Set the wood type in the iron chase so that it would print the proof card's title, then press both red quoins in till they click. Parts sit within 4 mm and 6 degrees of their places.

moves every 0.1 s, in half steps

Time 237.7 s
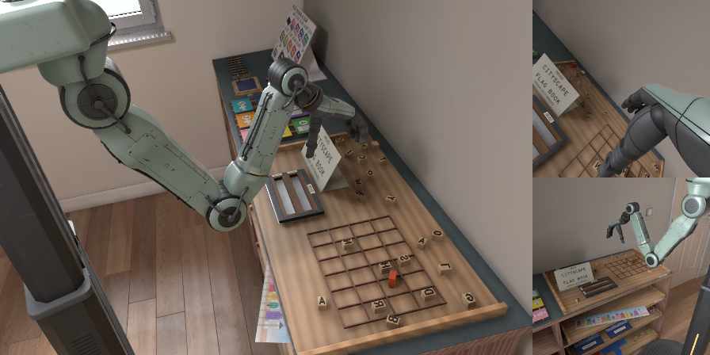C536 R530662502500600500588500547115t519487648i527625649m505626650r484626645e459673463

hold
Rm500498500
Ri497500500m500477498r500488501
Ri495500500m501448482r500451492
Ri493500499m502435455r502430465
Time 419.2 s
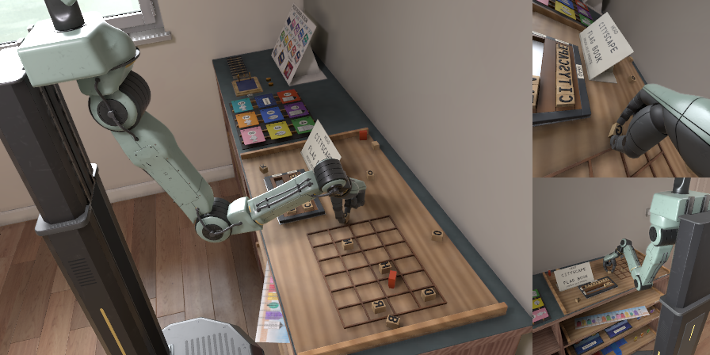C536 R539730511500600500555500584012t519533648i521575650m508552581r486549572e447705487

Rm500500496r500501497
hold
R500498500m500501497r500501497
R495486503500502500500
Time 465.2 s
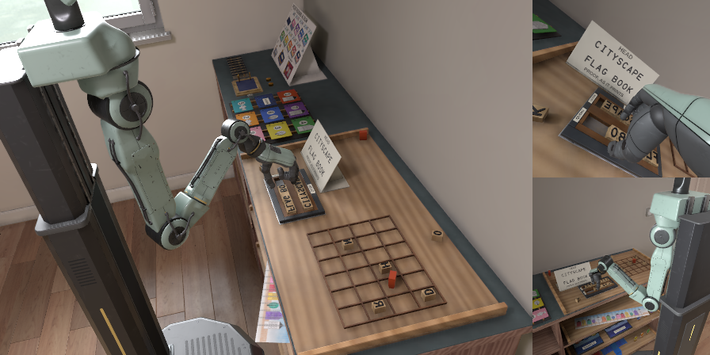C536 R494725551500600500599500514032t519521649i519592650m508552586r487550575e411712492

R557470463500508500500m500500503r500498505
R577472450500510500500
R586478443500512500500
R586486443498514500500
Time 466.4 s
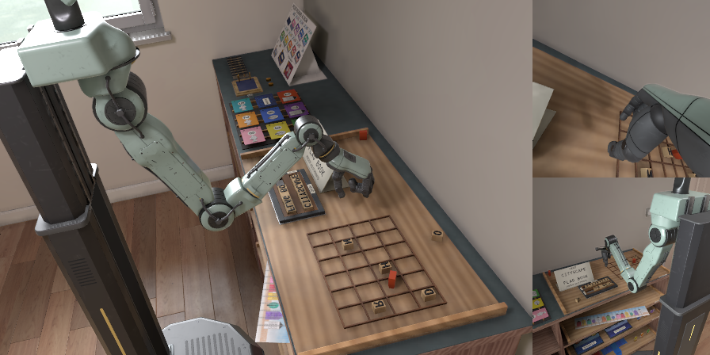C536 R549716515499600500599501487031t519521649i519591650m508552589r487548580e448704498

R586502443498512498500
R588502444500512498500
R588504444500514498500
R588506444499514496500
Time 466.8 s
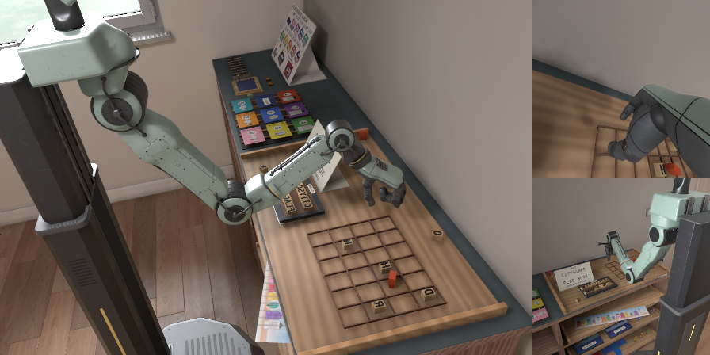C536 R568717502498600501597502477031t519521649i519591650m508552589r487548580e462697496

R586508443499512496500
R586508445498512498500
R586510447498514498500
R581514449498512498500
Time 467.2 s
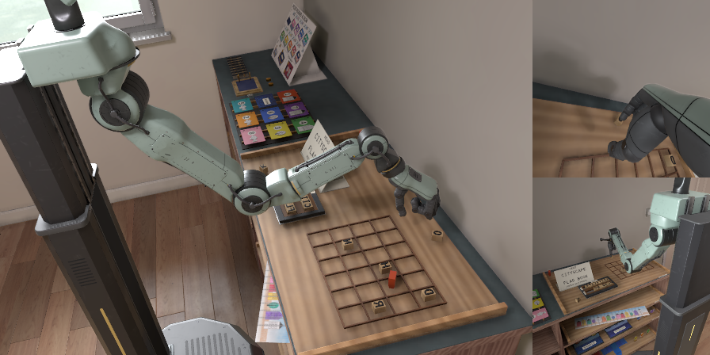C536 R587719490499600500595501468031t519521649i519591650m508552589r487548580e476686492

R566520458500510498500
R547522471501508496500
R525516486
hold
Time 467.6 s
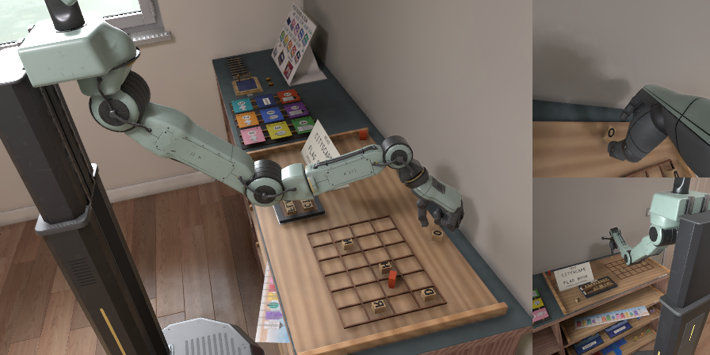C536 R598723482499600501593501462031t519521649i519591650m508552589r487548580e484679489

R501502504
hold
R500502502t500501500i500499500
R502512502t500505500i500495500
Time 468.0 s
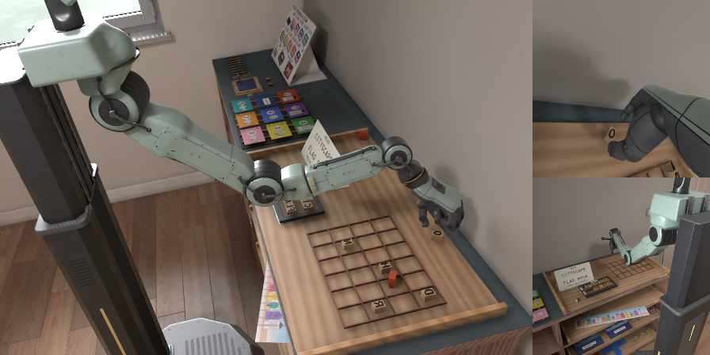C536 R599723482500600500593500462031t519521649i519591650m508552589r487548580e484679489

R501524504
R502528502i500495500
R500528500t500504500i500495500
R500520500t500504500
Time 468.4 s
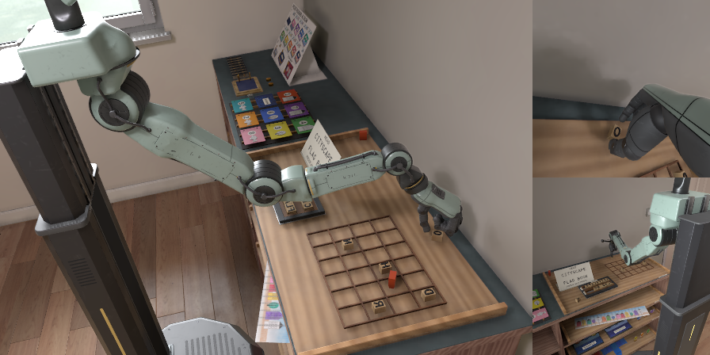C536 R599729483500600500593500463023t519526649i520585650m508552589r487548580e484679490

R498514500t500504500i501495500
Rt500504500i501495500
R500502500t500504500
Rt500504500i500496500
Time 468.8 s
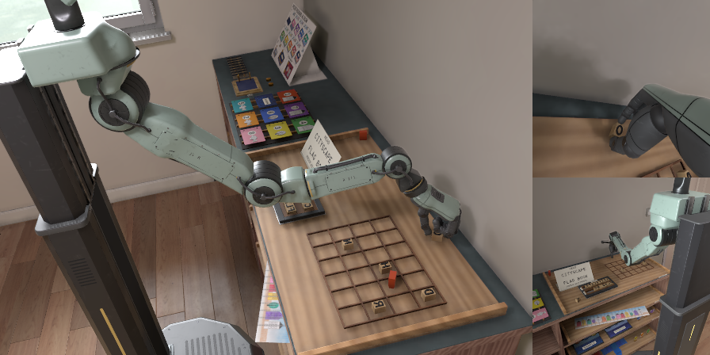C536 R599730483500600500593500462016t520531649i521580650m508552589r487548580e483680490

Rt500504500i500496500
Rt500504500i500496500
Rt500501500i500499500
Rt500505499i500495499m500500499r500500499
Rt500509497i501491497m500500496r500500496
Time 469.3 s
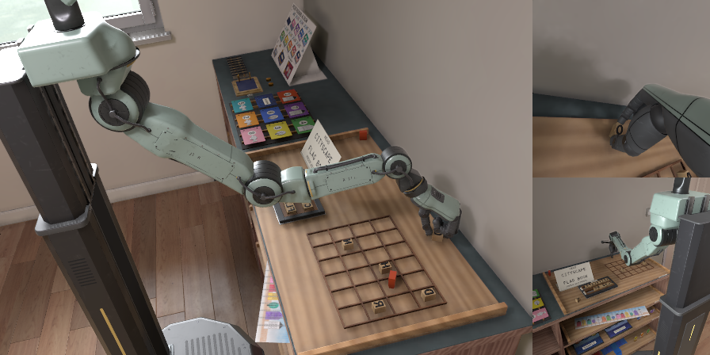C536 R599730483500600500593500462012t520533649i520578650m508552589r487548580e483679490

Rt501511497i502489497
Rm500500496r500500496
R498498502t501512497i502489497m500500496r500500497
R491488507500498500500m500500496r500500497
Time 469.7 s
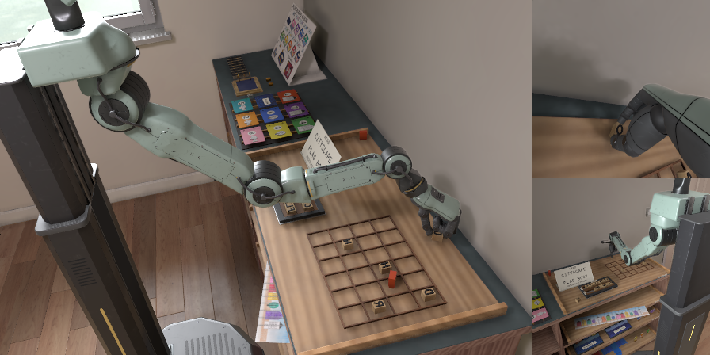C536 R599730483500600500593500462011t519534648i521576650m508552584r487548575e483680490

R482478513500496500500m500500496r500500497
R461474528500494500500m500500496r500501497
R440472543500490500500
R424476552500488502500m500500497r500501497
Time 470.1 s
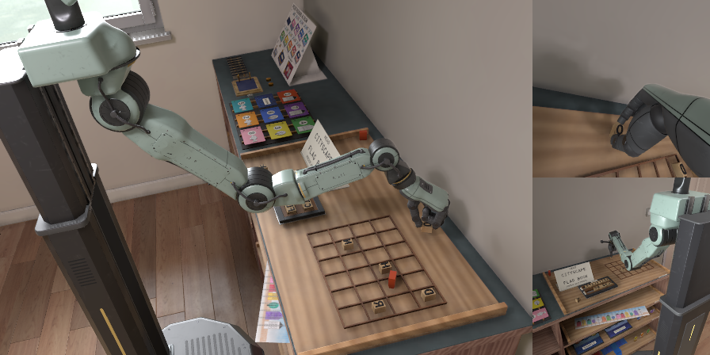C536 R590725489501600500594499467011t519535648i521576650m508553579r487549571e476687492

R417480559500488502500
R412486565500486502500m500501497r500501497
R410490566500486502500
R410492564500486502500
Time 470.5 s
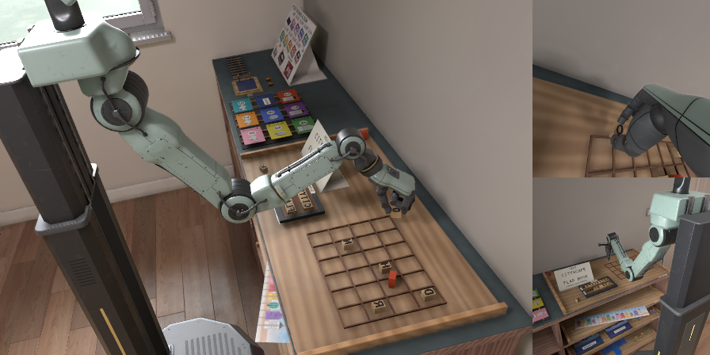C536 R571721502501600500597499477011t519535648i521576650m508553576r487550568e461697496

R410494564502486502500t502511497r500501499
R410496566502486502500
R410496564499486504500
R408498564499486504500
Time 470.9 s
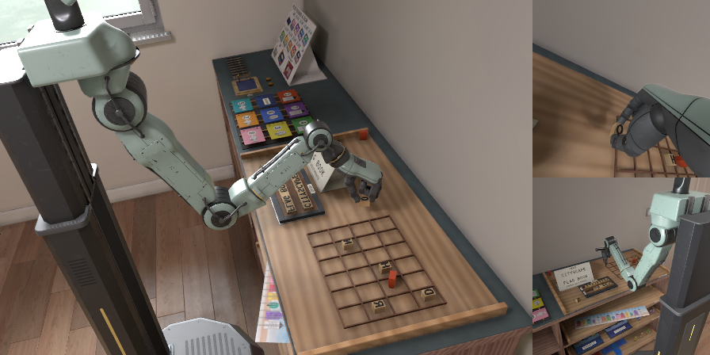C536 R551720516501600499599499487011t520535648i521576650m508554576r487551567e447704499

R410498564502486502500
R410500566502486502500
R410500566502486502500
R408502564500486502500
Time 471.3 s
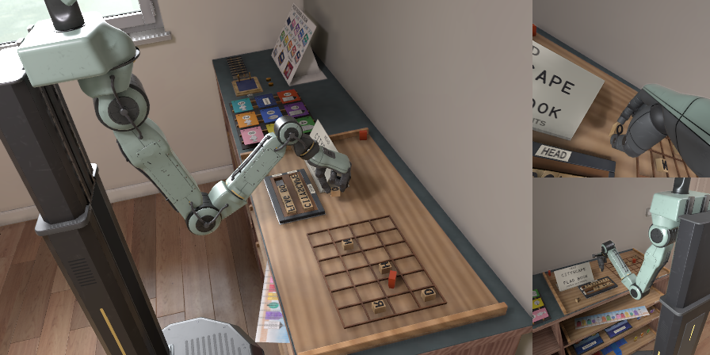C536 R531719531501600500600499497011t520535648i521576650m508554576r487551567e433708500

R410502564500484502500
R410504566502484502500
R410506566502486502500
R410506564500486502500
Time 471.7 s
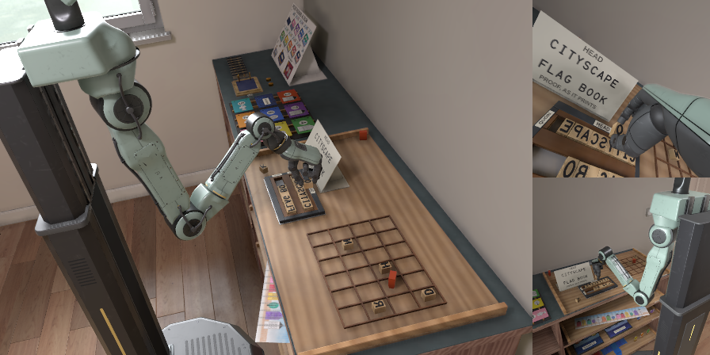C536 R512720545501600500600499508011t520535648i521576650m508554576r487551567e422711498

R408508564500486502500
R419512560502488502500
R438514546502490502500
R461512528502494502500
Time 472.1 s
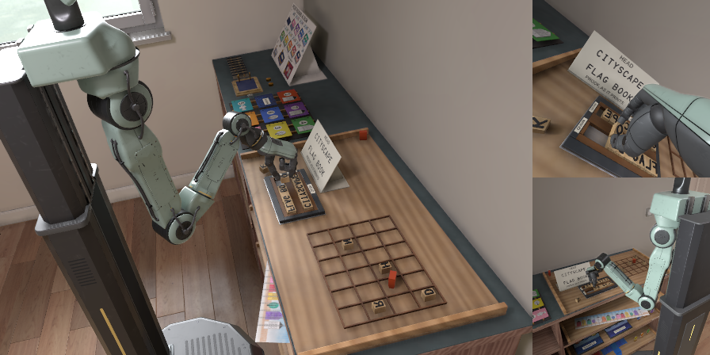C536 R494722557501600499598499517011t520535648i521576650m508554576r487551567e414712496

R484506512
R497502504502498502500
hold
hold
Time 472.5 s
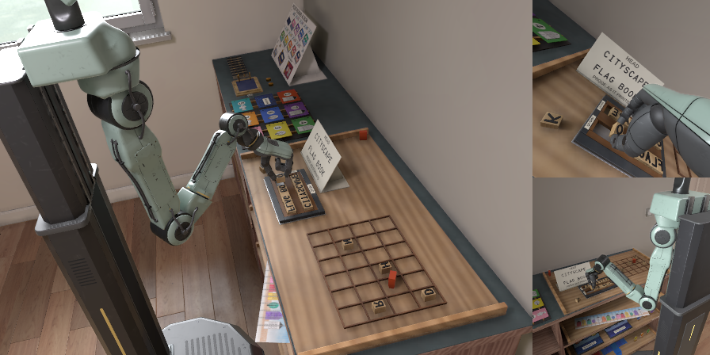C536 R492723558500600500598500519011t520535648i521576650m508554576r487551567e414712495

R498510502500504500500
R498520502500508500500
R498522502500506500500
R498520500
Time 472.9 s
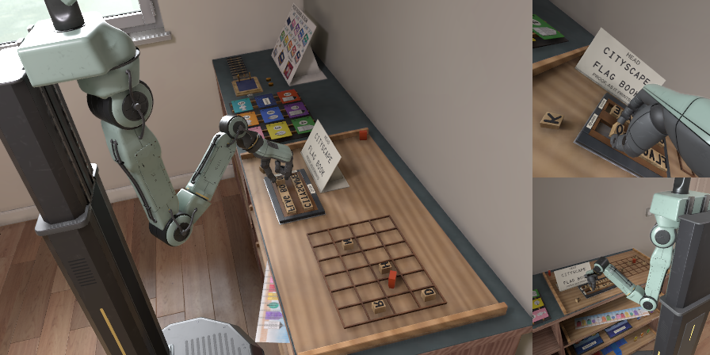C536 R492726559500600500599500515011t520535648i521576650m508554576r487551567e413712494

R501514496
R501508494
R501504496
R501502496
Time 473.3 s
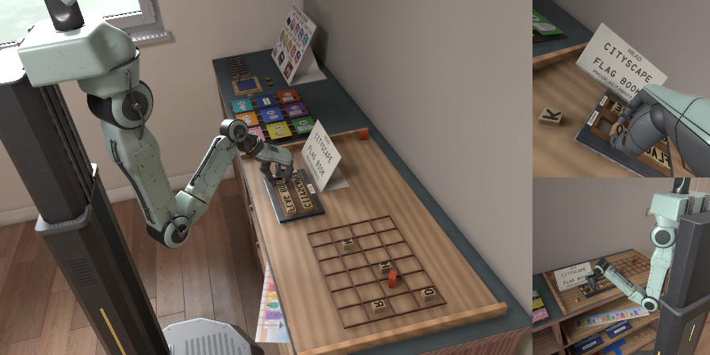C536 R492729558500600500599500515011t520535648i521576650m508554576r487551567e412712493

hold
hold
hold
R500502500t501506499i501494499
Rt500501500i500500501
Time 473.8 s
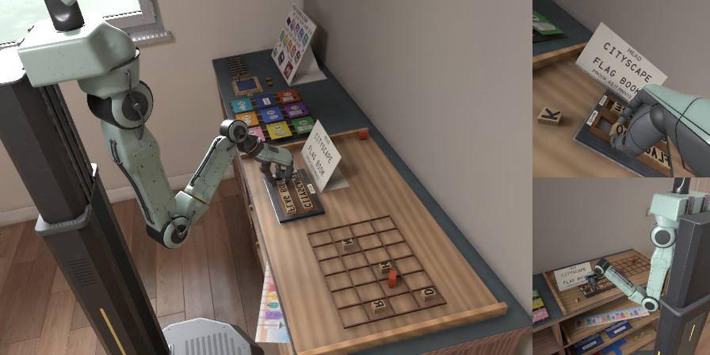C536 R492729558500600500599500515012t520534648i521576650m508554576r487551567e411712493

Rt500499500i500501500
R500504500
Rt500499499i500501499
Rt500499500i500502500
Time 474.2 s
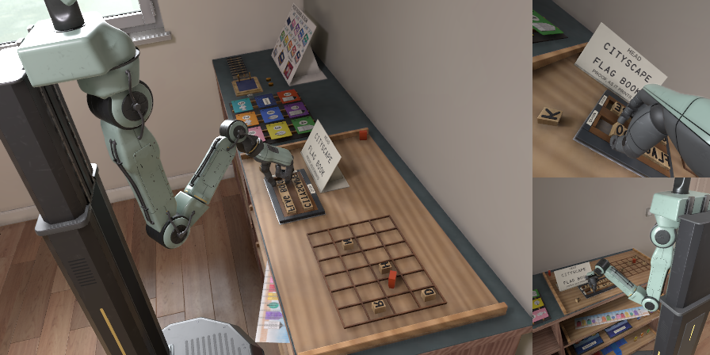C536 R492729558500600500599500515014t520532648i521578650m508554576r487551567e411712492

R500502500t500495500i499506500m500500501r500500501
R500498500t500492500i498510500m500499506r500498506
R500492500t500491500i498512500m500499507
R500482502t500497500i499506500m500501508r500499506
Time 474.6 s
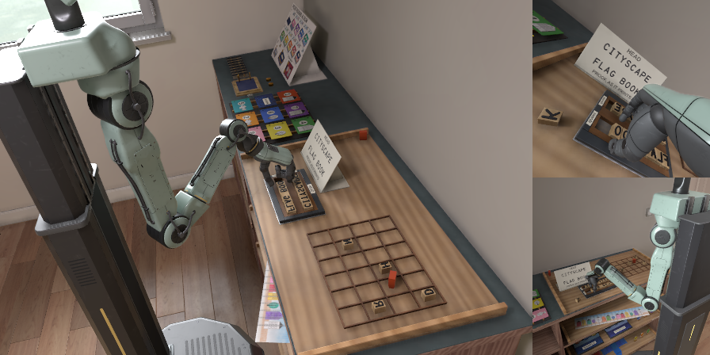C536 R492728558500600500599500515027t520524648i519588650m508552582r487549573e411712493

R497468506500498500500i500501500m499500507r500499507
R493460515500494500500i500498500m499500506r500499506
R482460538500486502500
R470462558498478502500i500498500m500500502r500500502
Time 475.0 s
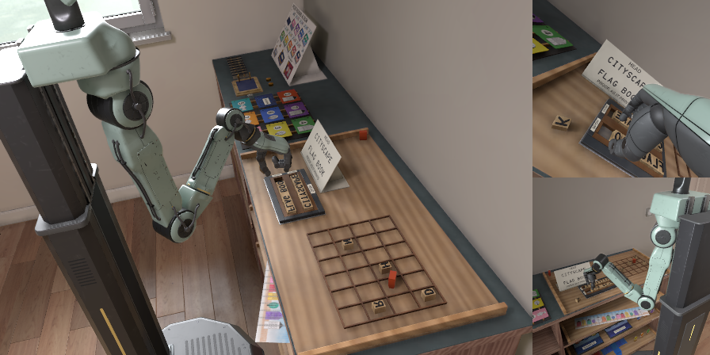C536 R489719563500600500597500522026t520525648i519588650m508552588r487548579e415711497

R464476571498474500500m500500502
R463492575500472500500
R461506575502472500500
R464516571502474500500
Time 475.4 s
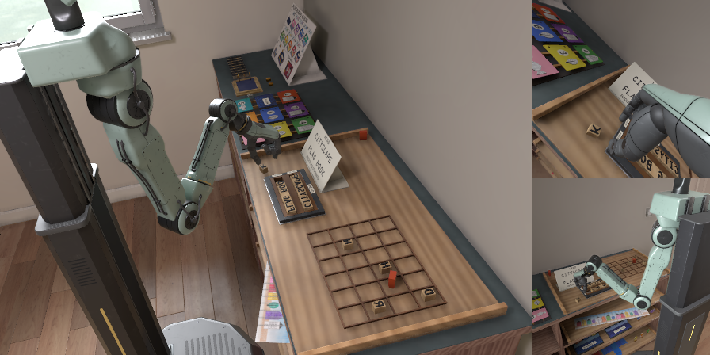C536 R480718580501600499591500542025t520525648i520587650m508552589r487549580e418711504

R473528552502480502500
R485530532502488502500
R494520513502494500500
hold
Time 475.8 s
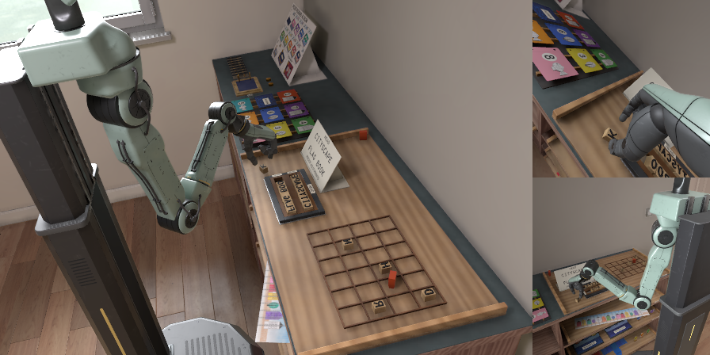C536 R477723586500600499587500550025t520525648i520587650m508552590r487549580e417711504

hold
hold
R500514498
R500526498500498500500t500504500i500496500
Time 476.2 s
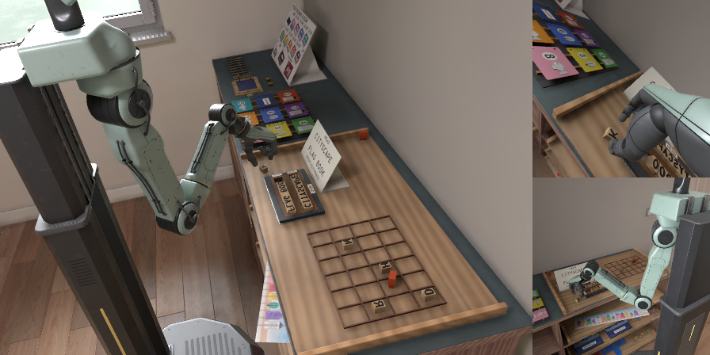C536 R477725586500600500587500550025t520525648i520587650m508552590r487549580e416711503

R500530498
R502528498i500496500
R502520498t499503500i500496500
R500512500i500496500
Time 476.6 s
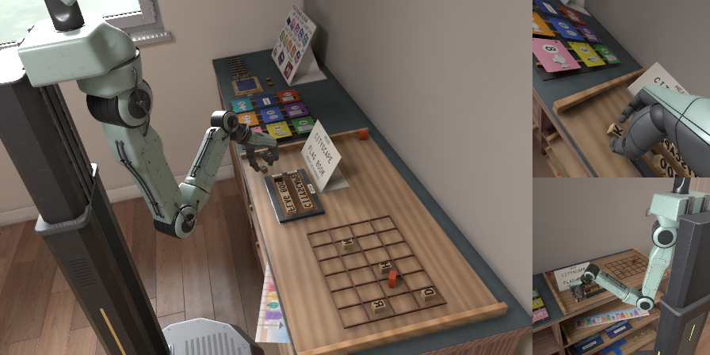C536 R478730586500600500586500550018t519530648i520583650m508552590r487549580e415711500

Rt500503500i501496500
Rt500503500i500496500
Rt500503500i500496500
Rt500503500i500496500
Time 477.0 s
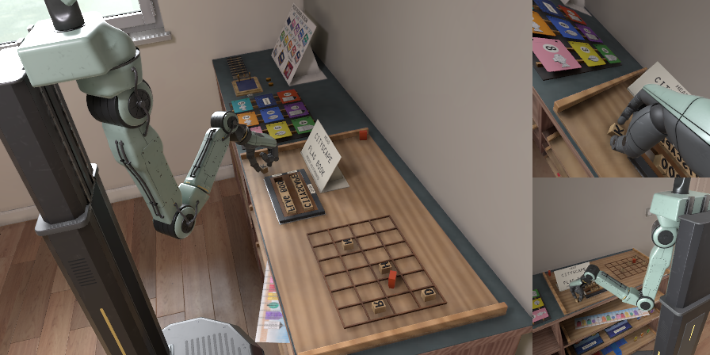C536 R478730586500600500586500550013t519533648i520578650m508552590r487549580e415711500

Rt500503500i500496500
Rt500503500i500496500
Rt500503500i500496500
Rt500503500i501495500
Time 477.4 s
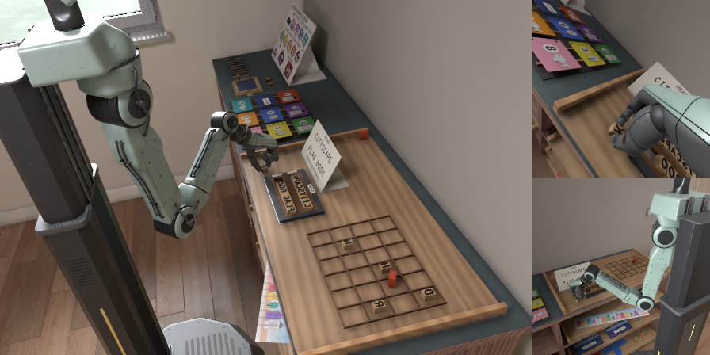C536 R478730586500600500586500550008t519536648i521574650m508552590r487549580e415711500

Rt500504500i501495500
Rt500501499i500498499
Rt501506499i501494498m500500498r500500498
Rt501510497i501490496m500499496r500500496
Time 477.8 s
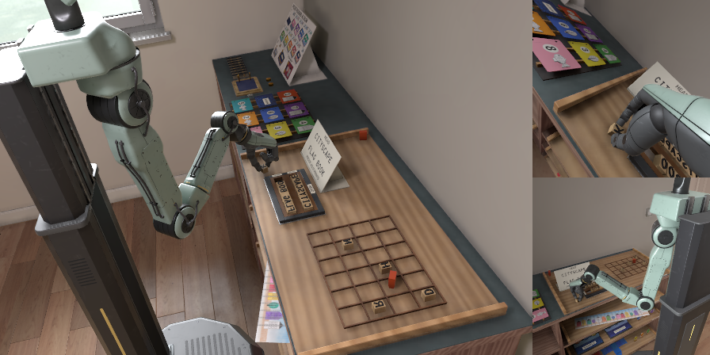C536 R478730586500600500586500550006t520537648i521572650m508552589r487549579e415711500

Rt501511497
Rt501511497i502489497m500500496r500500496
Rm500500496r500500497
Rm500500496r500500497
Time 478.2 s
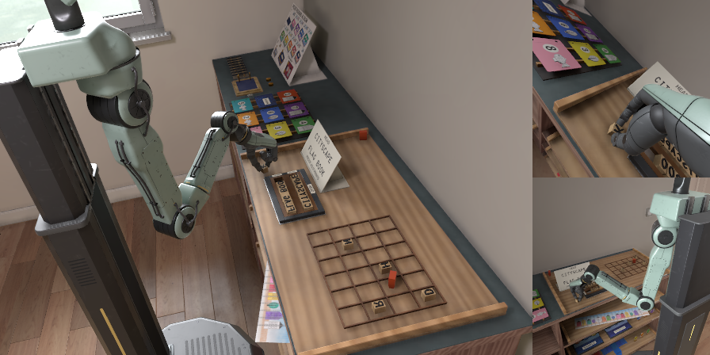C536 R478730586500600500586500550005t519537648i522571650m508552584r487549574e415711500

Rm500500496r500501497
hold
R500496500i501490497m500500496r500501497
R502488500500498500500
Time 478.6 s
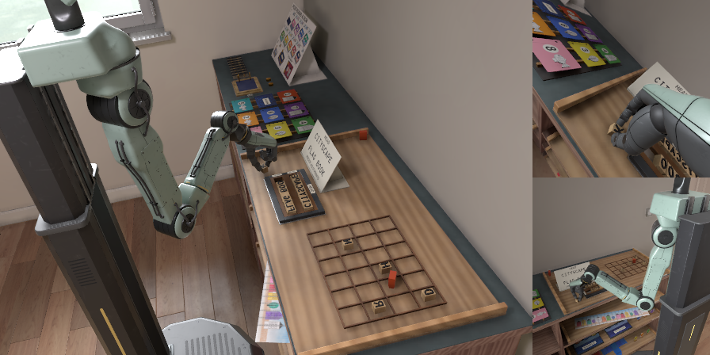C536 R478730586500600500586500551005t519537648i522571650m508552579r487550570e415711500

R513472504500488500500m500500497r500501497
R528460513500474500500m500501498
R547468522500456500500
R562484529500440500500m500501498r500501499
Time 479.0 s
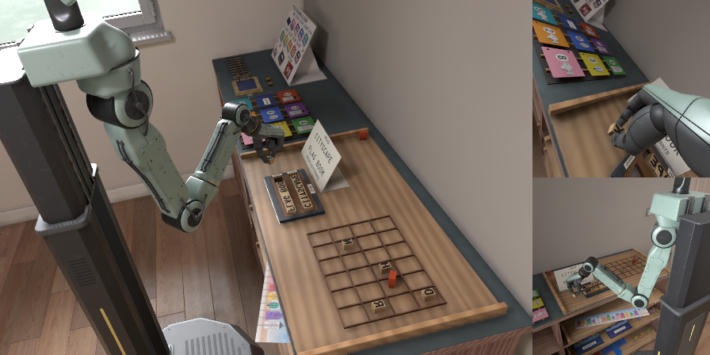C536 R485723589500600499570500571006t519537648i521571650m508553577r487551568e420710506

R570502530500434500500
R568516530502438500500
R553528523502452500500
R532534513502470500500
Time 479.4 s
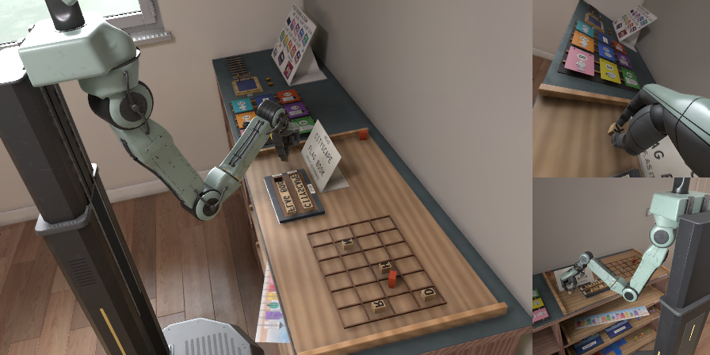C536 R498727595500600500536500593006t519537648i521571650m508553576r487551568e434706513

R515526507502486500500
R504512503
R500504500
R498502500
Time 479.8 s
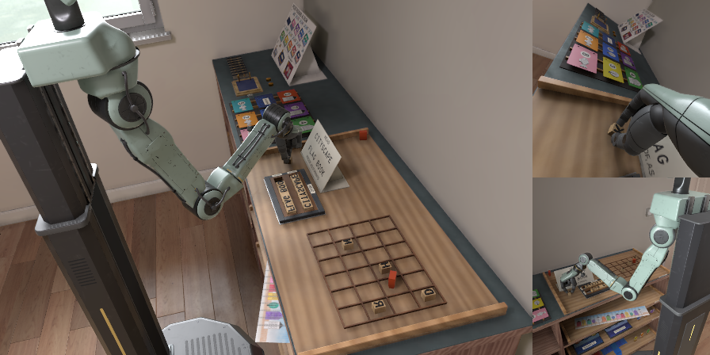C536 R499730595500600500532500595006t519537648i521571650m508553576r487551568e435706513

hold
hold
R500502500t502508498i501492498
Rt500503499i500497499
Rt500499500i500501500
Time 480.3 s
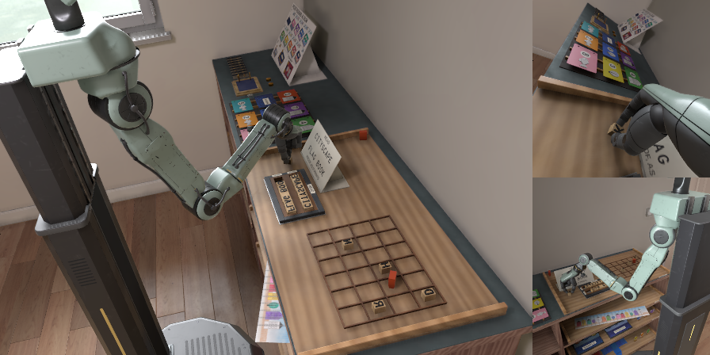C536 R499730596500600500532500595007t519537648i521572650m508553576r487551568e435706513

hold
Rt500499500i500501500
Rt500499500i500501500
Rt500497500i500503500
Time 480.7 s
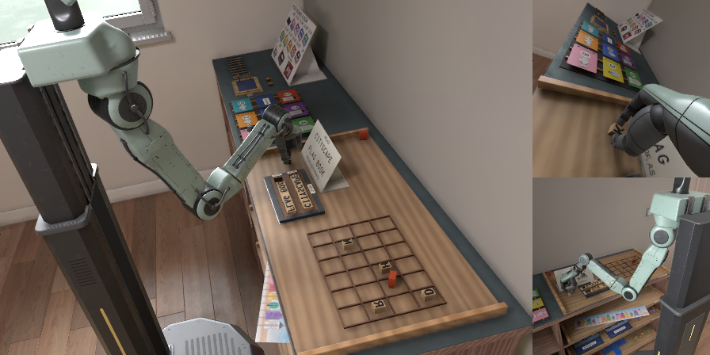C536 R499730596500600500532500595009t519535648i521574650m508553576r487551568e435706513

R500498500t500493500i499508500m500499503r500499503
R500490500t500490500i498511499m500499505r500498507
R500482500t500489500i498512499m500497507r500497508
R500480500t500491500i499510500m500500508r500498508
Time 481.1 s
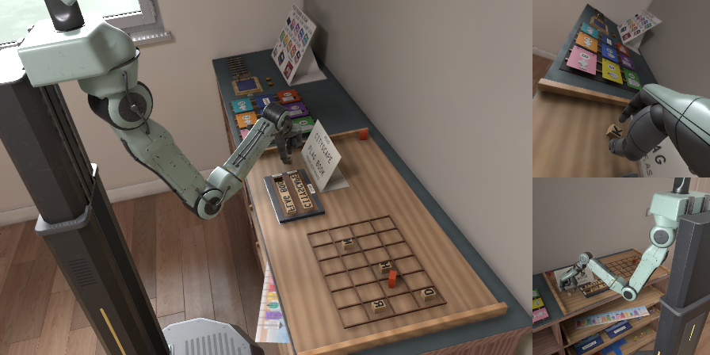C536 R499728596500600500532500595025t519524648i520586649m508551582r487549575e435706513

R500482500500502500500r500499505
R500488500500518500500t500498500m500501506r500500503
R500494500500538500500i500501500m500500503r500500502
R500498500498554500500m500500503
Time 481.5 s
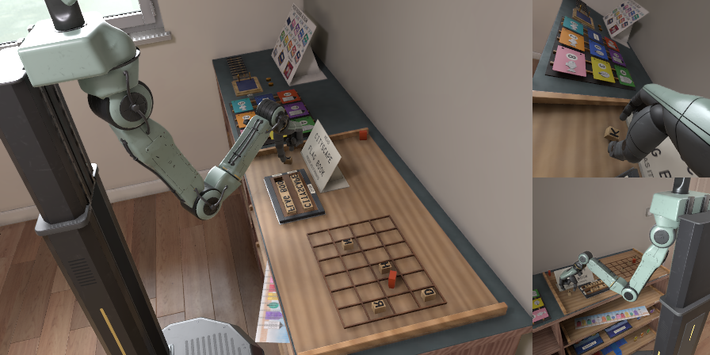C536 R499726595499600500551500586031t519521648i519590650m508552588r487548579e434706513

R500500500498566500500
R500500500500572498500
R500500500500572498500
R500500498500574500500
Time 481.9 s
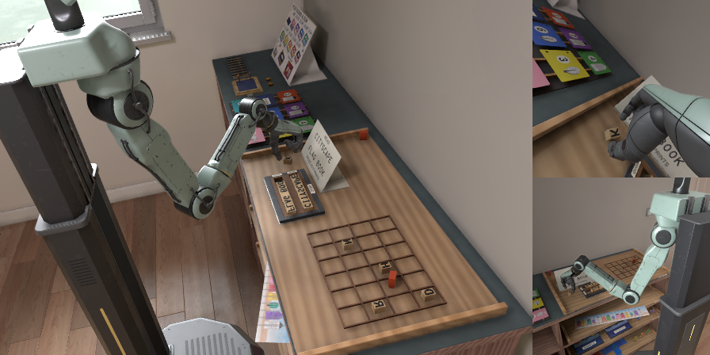C536 R500726595500600501588500547031t519521648i519591650m508552589r487548580e429707515

R500500498498576500500
R500498500498576500500
R500498502498578500500
R500500500498570500500
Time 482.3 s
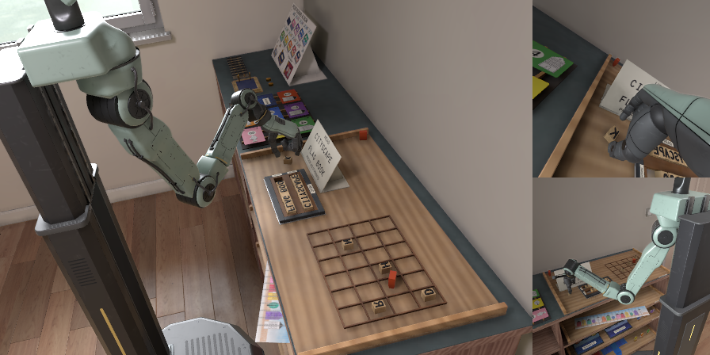C536 R500725595500600501600500490031t519521648i519591650m508552589r487548580e429704524

R500500500498556500500
R500500500498538500500
hold
hold
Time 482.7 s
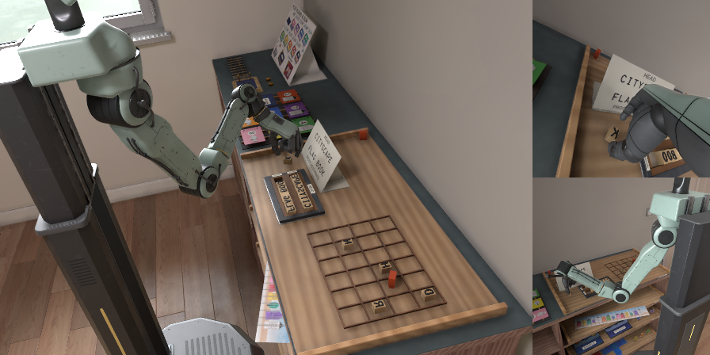C536 R500726595500600500595500468031t519521648i519591650m508552589r487548580e431701531

hold
R500512500500498502500t500503500i500496500
R500524500500496502500t500505500i500495500
R498524500500496500500i500495500
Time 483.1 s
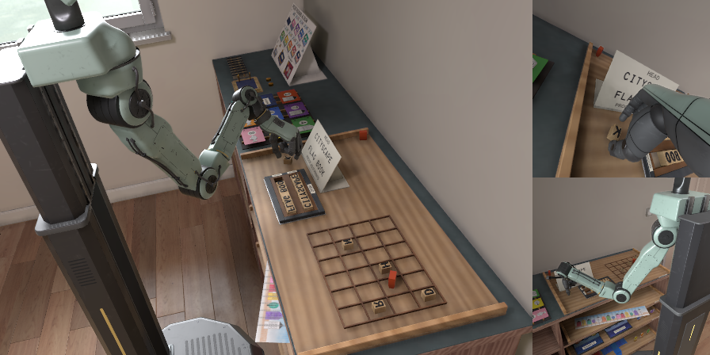C536 R500729595500600500595500470026t519524648i520587650m508552589r487548580e431701530

R498516500t500504500i500495500
R500508500t500503500i500495500
Rt500503500i500495500
Rt500503500i500495500
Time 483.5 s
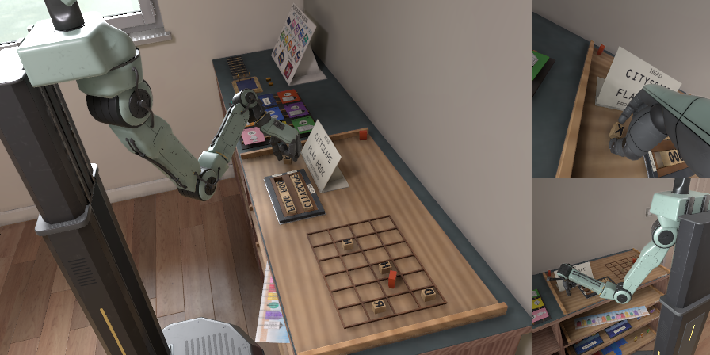C536 R499731595500600500595500470020t519528648i520582650m508552589r487548580e430702529

Rt500504500i500495500
Ri501495500
Rt500504500i501494500
Rt500504500i501494500
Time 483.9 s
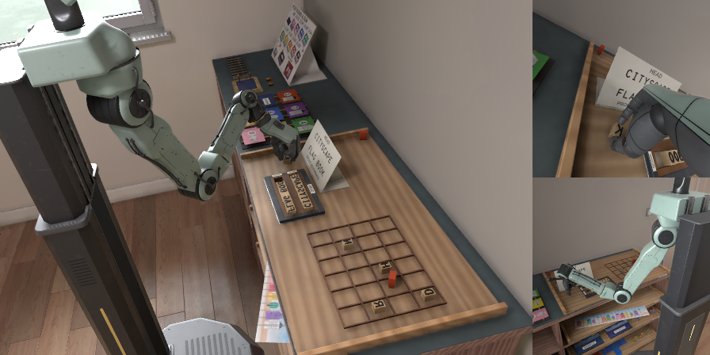C536 R499730595500600500595500470014t519531649i521576650m508552589r487548580e430702529

Rt500501500i500497500
Rt500503499i500496498r500500499
Rt501508498i501492497m500500497r500500497
Rt501512497i502489496m500500496r500500496
hold
